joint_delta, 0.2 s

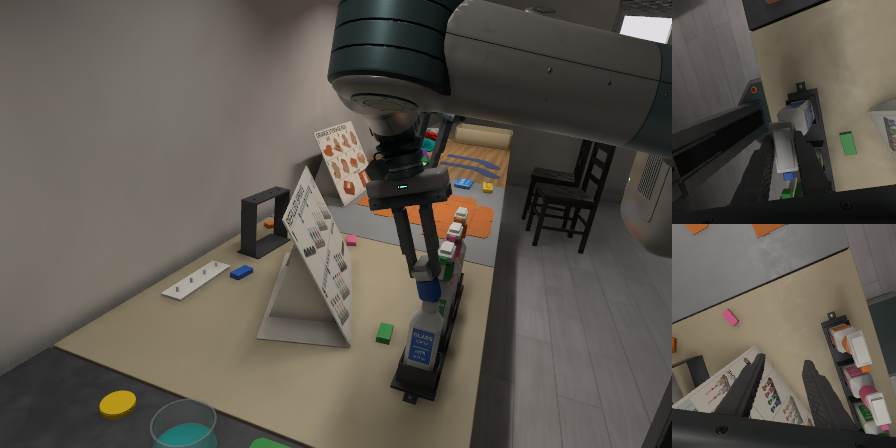R joints 121 52 -120 124 -86 77 7, 528 -293 325, 13 -8 -99, -87 48 -15, 51. L joints 99 32 -111 117 -70 76 -16, 431 124 227, -34 0 -94, 94 -7 -34, 27. Torso joints 848. Base. Camera 348 840 563, 31 -88 -36, -93 -36 9

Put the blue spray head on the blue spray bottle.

L502503496511493491500473 B500500500
